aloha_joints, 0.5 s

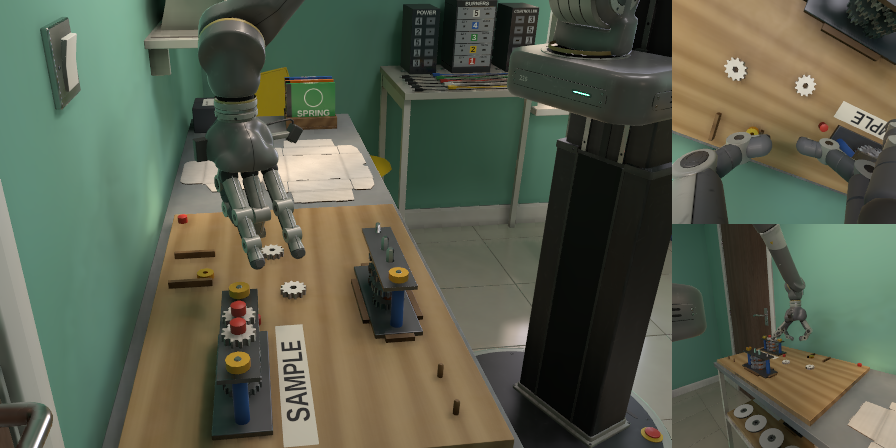R joints 3 52 -5 83 -8 52 -112, 690 -65 130, 0 0 -100, 2 100 0, 28, tips 0 -26 158, 30 125 157, 0 25 160, -30 125 157. Torso joints 847. Base. Camera 1016 761 555, -46 -78 -43, -86 51 0
[0.047, 0.912, -0.086, 1.453, -0.142, 0.912, -1.958, 0.18, 0.000, -0.026, 0.158, 0.030, 0.125, 0.157, 0.000, 0.025, 0.160, -0.030, 0.125, 0.157, 0.847, 0.000, 0.000, 0.000]

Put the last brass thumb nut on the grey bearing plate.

[0.208, 1.057, 0.070, 1.268, -0.337, 0.949, -2.557, 0.19, 0.000, -0.026, 0.158, 0.030, 0.124, 0.157, 0.000, 0.025, 0.160, -0.030, 0.125, 0.157, 0.847, 0.000, 0.000, 0.000]
